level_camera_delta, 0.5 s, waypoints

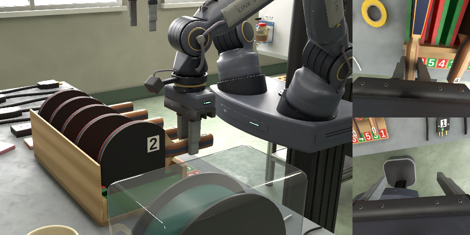R -96 171 1315, 0 100 0, -52 0 86, 110. L 28 354 846, 1 100 0, -57 0 82, 23. Camera 460, 0 33 95, 100 -1 0

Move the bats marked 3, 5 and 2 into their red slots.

R500500500500500500500 L499464500500500501477
